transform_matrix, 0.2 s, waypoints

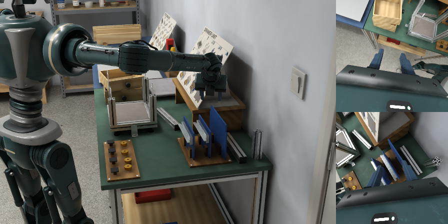R 387 -582 1074, 54 26 -80, 41 -91 -2, 54. L 354 323 1151, 50 -41 -76, -64 -77 0, 46. Base. Camera -870 -1246 1641, 75 52 -41, 56 -83 -2
right matrix: 0.739 0.408 0.536 0.387 0.315 -0.912 0.261 -0.582 0.596 -0.024 -0.803 1.074; gripper: 0.054
left matrix: 0.584 -0.643 0.496 0.354 -0.494 -0.766 -0.412 0.323 0.644 -0.004 -0.765 1.151; gripper: 0.046
base: 0.000 0.000 0.000

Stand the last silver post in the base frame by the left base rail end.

right matrix: 0.826 0.131 0.549 0.408 0.099 -0.991 0.089 -0.637 0.556 -0.019 -0.831 1.035
left matrix: 0.584 -0.643 0.495 0.354 -0.494 -0.766 -0.412 0.323 0.644 -0.004 -0.765 1.151
